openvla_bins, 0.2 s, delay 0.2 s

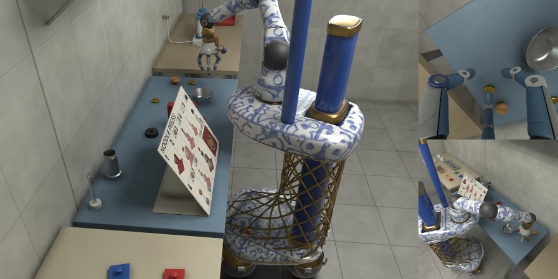R -2 -363 1946, 2 82 57, -87 30 -40, 54, tips 0 -35 146, 30 18 147, -30 18 147. Base. Camera 928, -1 -82 -58

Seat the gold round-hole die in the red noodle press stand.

101 133 151 127 134 131 98 128 128 128 128 128 128 128 128 128 128 128 128
